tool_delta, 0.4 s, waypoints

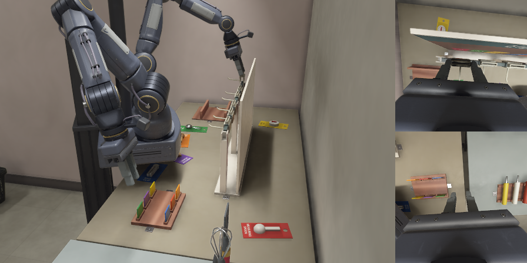R -176 494 830, 25 97 -6, -20 0 -98, 24. L 200 409 1635, 34 94 -7, -21 0 -98, 49. Base. Camera 717, 0 40 92, 100 0 0

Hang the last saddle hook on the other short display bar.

R500500500 L498499505500500500481 B500500500
